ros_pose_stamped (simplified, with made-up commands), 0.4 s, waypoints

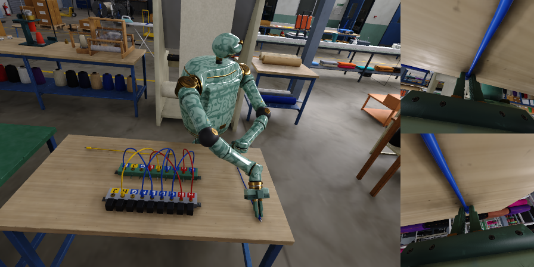R 631 -264 16, 60 -40 -69, 56 83 0, 11. L 232 13 16, -57 42 -71, -59 -81 0, 11. Base. Camera 826 -948 870, -56 61 -56, 69 71 9
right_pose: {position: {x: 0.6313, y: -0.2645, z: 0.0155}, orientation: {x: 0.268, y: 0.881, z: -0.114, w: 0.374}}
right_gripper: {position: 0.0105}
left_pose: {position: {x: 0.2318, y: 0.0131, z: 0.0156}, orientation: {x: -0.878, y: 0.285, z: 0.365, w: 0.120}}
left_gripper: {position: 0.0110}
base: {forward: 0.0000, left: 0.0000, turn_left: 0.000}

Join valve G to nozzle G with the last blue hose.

right_pose: {position: {x: 0.6332, y: -0.2644, z: 0.0293}, orientation: {x: 0.299, y: 0.880, z: -0.099, w: 0.357}}
right_gripper: {position: 0.0000}
left_pose: {position: {x: 0.2336, y: 0.0150, z: 0.0236}, orientation: {x: -0.890, y: 0.282, z: 0.340, w: 0.116}}
left_gripper: {position: 0.0001}
